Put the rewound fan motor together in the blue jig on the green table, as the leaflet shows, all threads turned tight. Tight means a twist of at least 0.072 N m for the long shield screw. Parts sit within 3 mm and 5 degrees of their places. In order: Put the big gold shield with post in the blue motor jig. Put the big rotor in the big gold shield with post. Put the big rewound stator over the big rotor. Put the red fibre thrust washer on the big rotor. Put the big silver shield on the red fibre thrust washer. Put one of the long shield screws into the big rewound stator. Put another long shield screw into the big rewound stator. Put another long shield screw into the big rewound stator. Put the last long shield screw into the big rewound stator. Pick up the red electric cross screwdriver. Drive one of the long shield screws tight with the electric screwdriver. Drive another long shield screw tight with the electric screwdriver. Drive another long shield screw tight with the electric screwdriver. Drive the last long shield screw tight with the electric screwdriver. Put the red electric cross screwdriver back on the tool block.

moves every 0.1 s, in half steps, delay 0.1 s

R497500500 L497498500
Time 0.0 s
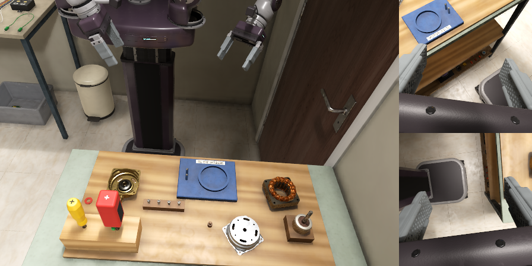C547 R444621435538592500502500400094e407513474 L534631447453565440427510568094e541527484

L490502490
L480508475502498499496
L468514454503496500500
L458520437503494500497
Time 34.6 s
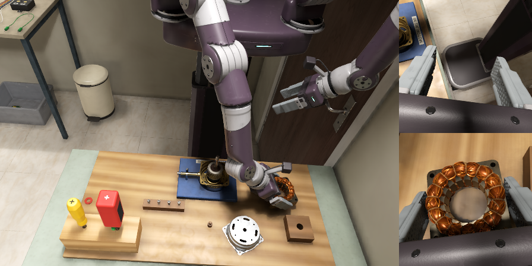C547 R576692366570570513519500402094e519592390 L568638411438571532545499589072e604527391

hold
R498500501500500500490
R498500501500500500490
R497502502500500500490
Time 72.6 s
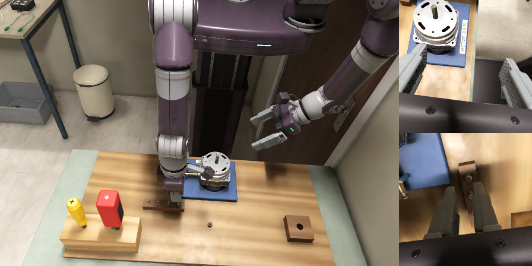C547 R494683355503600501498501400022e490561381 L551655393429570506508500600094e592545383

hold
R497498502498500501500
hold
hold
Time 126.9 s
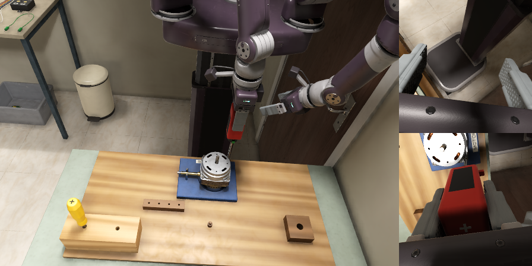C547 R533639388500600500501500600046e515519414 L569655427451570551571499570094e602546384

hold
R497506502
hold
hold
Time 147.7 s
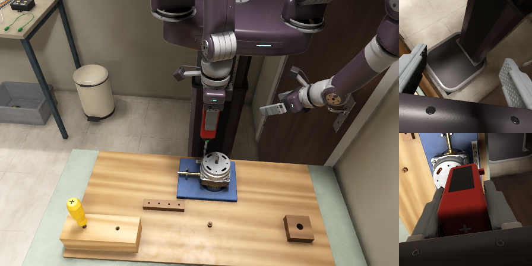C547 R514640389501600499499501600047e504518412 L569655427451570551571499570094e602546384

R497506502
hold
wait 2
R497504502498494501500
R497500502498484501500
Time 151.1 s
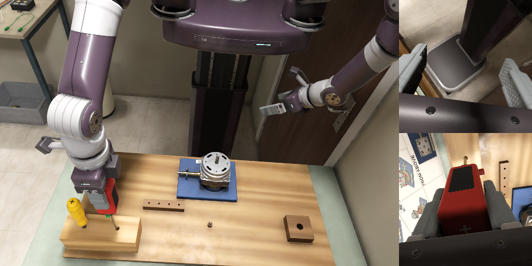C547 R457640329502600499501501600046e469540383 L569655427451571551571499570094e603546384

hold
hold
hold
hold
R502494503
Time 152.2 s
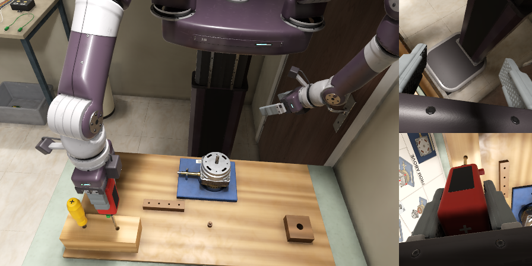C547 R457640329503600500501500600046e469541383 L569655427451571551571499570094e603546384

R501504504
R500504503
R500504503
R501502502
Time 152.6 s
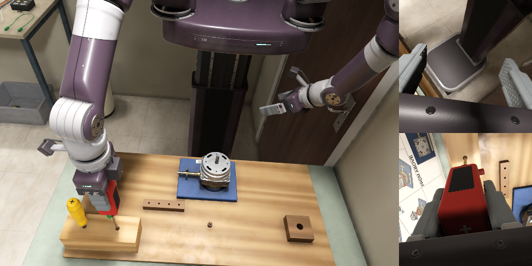C547 R457642329503600500501500600046e469542382 L569655427451571551571499570094e603546384

hold
hold
hold
R500514503
R500534503
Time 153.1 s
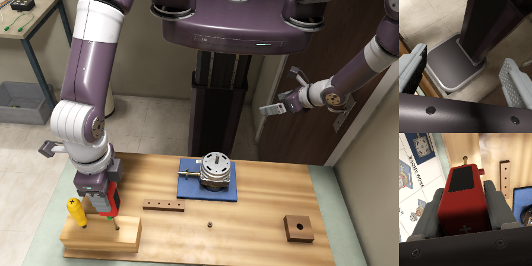C547 R457643329503600500501500600046e469543382 L569655427451571551571499570094e603546384

R501544504
R501544502499500498500
R501534502
R500522503
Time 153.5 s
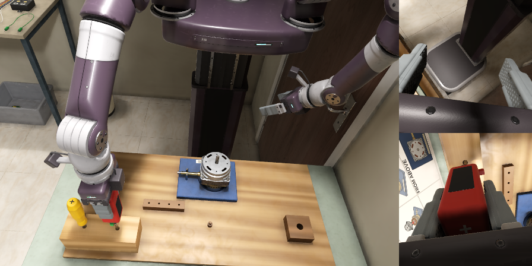C547 R457653329503600500501500600046e469550380 L569655427451571551571499570094e603546384

R501514504
R502510503
R502504503
hold
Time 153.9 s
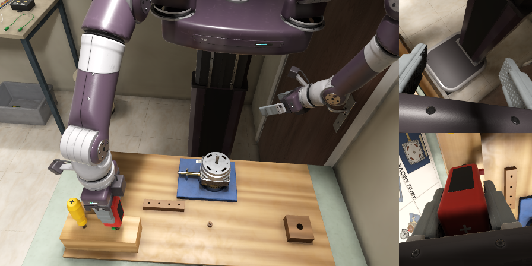C547 R457657329503600500501500600046e468554380 L569655427451571551571499570094e603546384

hold
R500498503500500500520
hold
hold
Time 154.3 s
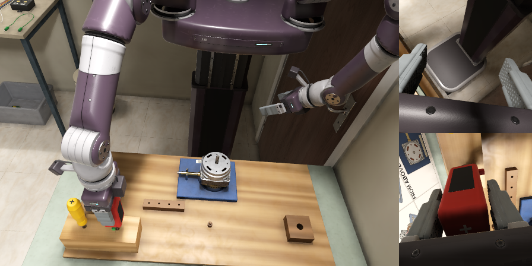C547 R457658329503600500501500600066e469554380 L569655427451571551571499570094e603546384

R501498502
R501494502
R500474503
R501448504
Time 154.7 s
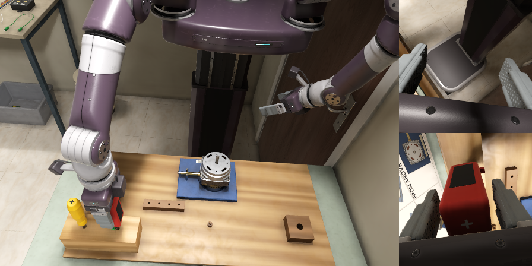C547 R458657329503600500501500600066e469554380 L569655427451570551571499570094e603546384

R501426504
R503416508
R506424530
R512440555
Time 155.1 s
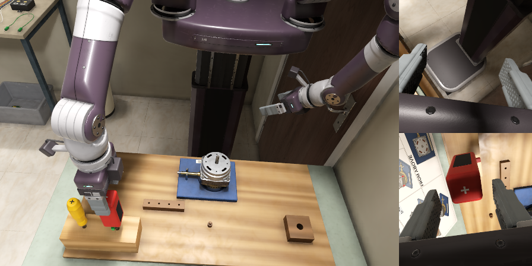C547 R458641330503600499501501600066e469542382 L569655427451570551571499570094e603546384

R514460558
R512478548
R506490530
hold
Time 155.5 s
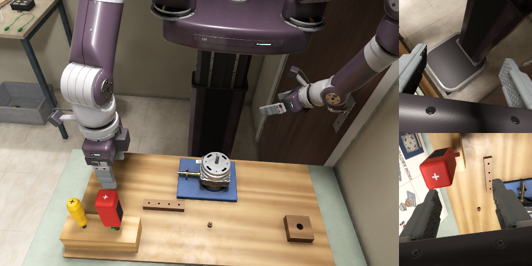C547 R460634341503600499501501600066e471529390 L569655427451570551571499570094e602546384

hold
hold
hold
hold
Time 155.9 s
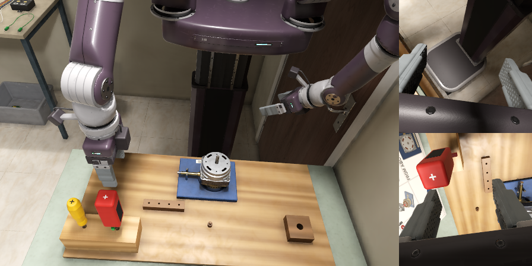C547 R460634341503600500501500600066e471528390 L569655427451570551571499570094e602546384

hold
hold
hold
hold
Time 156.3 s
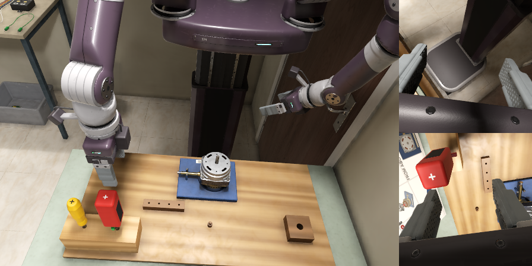C547 R460634341503600500501500600066e471528390 L569655427451571551571499570094e602546384

hold
hold
hold
hold
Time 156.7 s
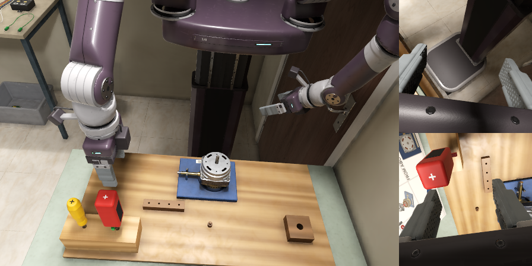C547 R460634341503600500501500600066e471528390 L569655427451571551571499570094e602546384

hold
hold
hold
hold
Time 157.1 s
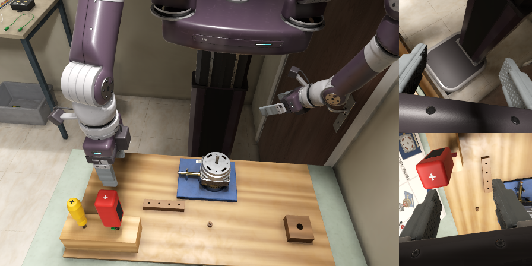C547 R460634341503600500501500600066e471528390 L569655427451571551571499570094e602546384

done
